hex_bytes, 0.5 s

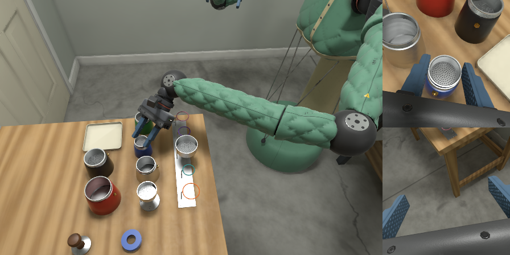R 136 479 994, -24 61 -75, -96 -3 28, 110. L -144 682 479, -51 62 -59, -75 2 67, 44. Camera 757, 2 79 61, 100 -3 0

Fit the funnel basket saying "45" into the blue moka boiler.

7FF8017FF8008008000007F580180B800800800774
